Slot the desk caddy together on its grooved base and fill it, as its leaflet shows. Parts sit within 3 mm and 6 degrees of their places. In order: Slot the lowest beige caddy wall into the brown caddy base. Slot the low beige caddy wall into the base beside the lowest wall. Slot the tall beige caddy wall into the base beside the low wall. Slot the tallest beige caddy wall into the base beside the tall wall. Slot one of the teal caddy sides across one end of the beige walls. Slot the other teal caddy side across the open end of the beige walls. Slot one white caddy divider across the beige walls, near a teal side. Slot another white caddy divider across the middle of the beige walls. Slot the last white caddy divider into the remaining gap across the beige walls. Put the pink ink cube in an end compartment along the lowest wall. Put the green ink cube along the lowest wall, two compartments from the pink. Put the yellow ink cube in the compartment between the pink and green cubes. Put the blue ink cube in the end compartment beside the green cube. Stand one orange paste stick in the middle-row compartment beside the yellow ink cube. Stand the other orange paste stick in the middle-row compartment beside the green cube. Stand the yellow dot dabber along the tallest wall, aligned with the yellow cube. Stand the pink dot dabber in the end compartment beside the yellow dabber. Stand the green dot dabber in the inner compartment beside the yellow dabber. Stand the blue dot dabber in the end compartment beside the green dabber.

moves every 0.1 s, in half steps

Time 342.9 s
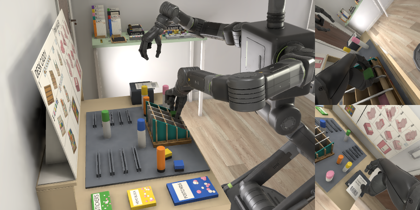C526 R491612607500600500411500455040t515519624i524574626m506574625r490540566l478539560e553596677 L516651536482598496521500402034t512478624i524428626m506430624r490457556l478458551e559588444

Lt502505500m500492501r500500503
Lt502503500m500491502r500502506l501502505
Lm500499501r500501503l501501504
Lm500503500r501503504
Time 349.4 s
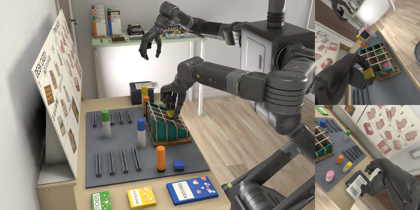C526 R491612607500600500411500455040t515519624i524574626m506574625r490540566l478539560e554596677 L513635509483598494532500405028t515475624i523433626m506433625r490458556l478458551e578582429

L533504604501524498500e441496540
L528510589500518500500e449498536
L522516564502512501500e464500528
L515522535502506501500
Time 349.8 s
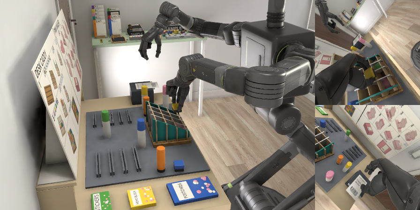C526 R490612607500600500411500455040t515519624i524574626m506574625r490540566l478539560e554596677 L518637525483598496520500402028t515475624i523433626m506433625r490458556l478458551e568582436

L508526512
L502526501
L502528496
L503522499
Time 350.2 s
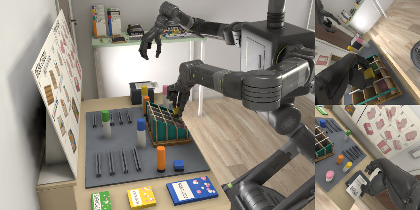C526 R491612607500600500411500455040t515519624i524574626m506574625r490540566l478539560e554596677 L518643526483598496520500402028t515475624i523433626m506433625r490458556l478458551e566584437

L503512499
hold
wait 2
L501502498500498500500
L501508498
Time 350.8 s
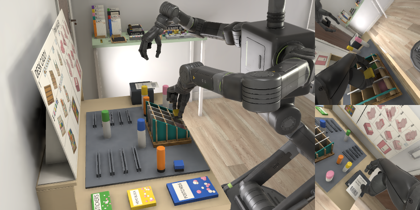C526 R491612607500600500411500455040t515519624i524574626m506574625r490540566l478539560e554596677 L518644526483598496521500402028t515475624i523433626m506433625r490458556l478458551e566585437

L503510499500498500500
L503510499
L503510499t501477493i499512496r500499500
L503512499
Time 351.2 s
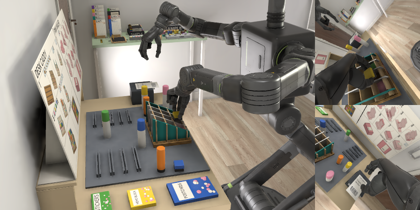C526 R491612607500600500411500455040t515519624i524574626m506574625r490540566l478539560e554596677 L518647526483599496521500402028t515475624i524433625m506433625r490458556l478458551e566586437

L503514499
L503516499
L501514498
L501510498t501483495i499508498m499508497
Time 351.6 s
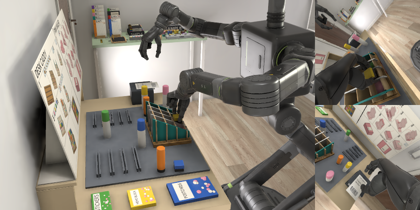C526 R491612607500600500411500455040t515519624i524574626m506574625r490540566l478539560e554596677 L518650526483599496521500402028t515475624i524433625m507432625r490457556l478458551e566588437

L503506499t500494499i500503499m500503499
Lt500501500i500499500m500499500
L503502499t500501500i500499500
Lt500501500i500498500m500498500
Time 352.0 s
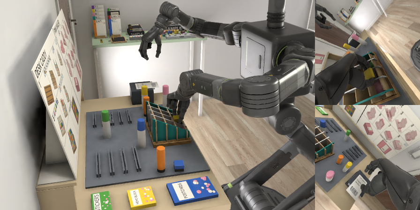C526 R491612607500600500411500455040t515519624i524574626m506574625r490540566l478539560e554596677 L518651526483598496521500402031t514478624i524432625m506432625r490457556l478458551e566589437

Lt500501500i500497500m500497500
Lt500504500i500495500m500494501r500501501l500501501
Li500495500m500493501r500501504l500500503
Lt501502500m500492501l500501504
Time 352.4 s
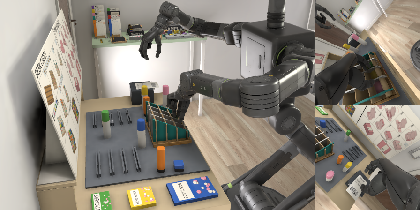C526 R491612607500600500411500455040t515519624i524574626m506574625r490540566l478539560e554596677 L518651526483598496521500402039t514481624i524427625m506428625r490458558l478459553e566589437

Lt501500500m500495501r500501507
Lm500500501r500501505l501503504
Lt500499500m500502500r500501504l501502503
L503490499r500500502l501501503
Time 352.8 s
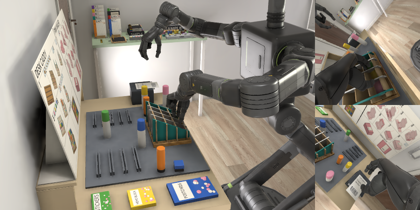C526 R491612607500600500411500455040t515519624i524574626m506574625r490540566l478539560e554596677 L518651526483598496521500402041t515481624i524426625m506424626r490460565l479461558e565589437

L503478499
L503468497r500500501
L503468497l500500501
L501472487t500503500i499498500m500498500e510480493
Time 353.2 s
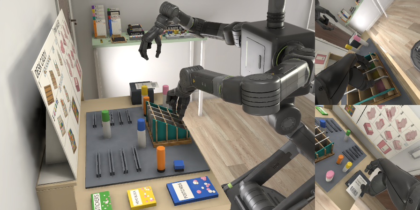C526 R491612607500600500411500455040t515519624i524574626m506574625r490540566l478539560e553596677 L518647526483598496521500402040t515481624i524426625m506425625r490460566l479461559e566587437

L500478471
L500484441500502500500t500502500i500498500
L500490410500504500500
L500492391500506500500
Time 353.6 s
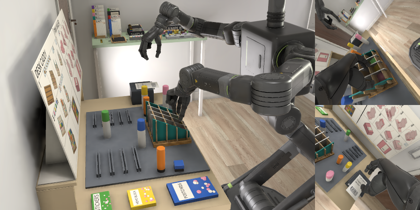C526 R490612608500600500411500455040t515519624i524574626m506574625r490540566l478539560e554595677 L517643516483598496520500402045t515483624i524423625m506423625r490460566l479461560e573586431

L500496382500508500500
L500498380500510500500
L499500379500510500500e560508472
L498500381500510500500e551504479
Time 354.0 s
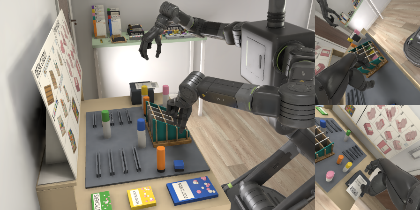C526 R491612607500600500411500455040t515519624i524574626m506574625r490540566l478539560e554595677 L517643493483598498514500401045t515483624i524423625m506423625r490460566l479461560e587589423

L499502379500510500500e545504483
L500510391498508499500
L500522410498506499500
L500528441
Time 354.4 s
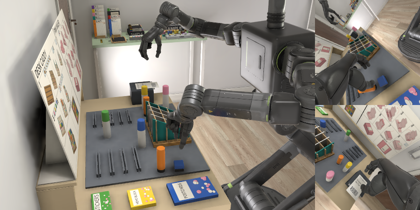C526 R491612607500600500411500455040t515519624i524574626m506574625r490540566l478539560e553596677 L516645471483598499509500400045t515483624i524423625m506423625r490460566l479461560e595591421

L500528471
L500526491
L500536500
L502540501
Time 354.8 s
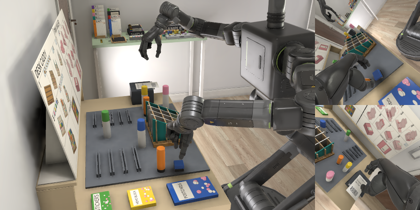C526 R491612607500600500411500455040t515519624i524574626m506574625r490540566l478539560e553596677 L516652467483599498508500400045t515483624i524423625m506423625r490460566l479461560e595593421

L502536501
L502522501
L502512501
hold
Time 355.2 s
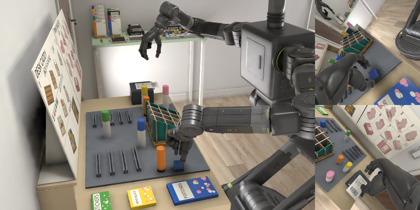C526 R491612607500600500411500455040t515519624i524574626m506574625r490540566l478539560e553596677 L516657468483599498508500400045t515483624i524423625m506423625r490460566l479461560e594595421

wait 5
L500496500
hold
hold
hold
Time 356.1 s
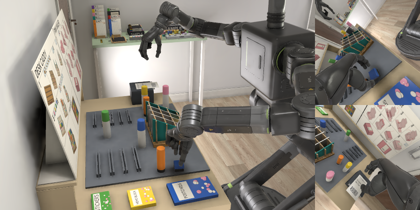C526 R491612607500600500411500455040t515519624i524574626m506574625r490540566l478539560e553596677 L516657468483599498508500400045t515483624i524423625m506423625r490460566l479461560e594595421

L502510501499502502500
L504522502
L504532502
L502528501t500496500i500503500m500503500e495504502
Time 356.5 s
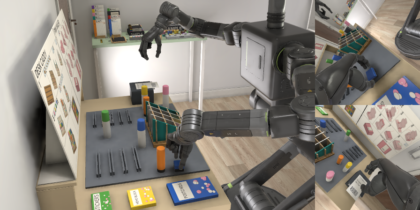C526 R491612607500600500411500455040t515519624i524574626m506574625r490540566l478539560e553596677 L516662468482598498508499400045t515483624i524423625m506423625r490460566l479461560e594596421

L500520500t500494500i500505500m500505500
L502508501i500505500m500505500
L502502501t500495500i500505500m500505500
Lt500496500i500505500m500505500
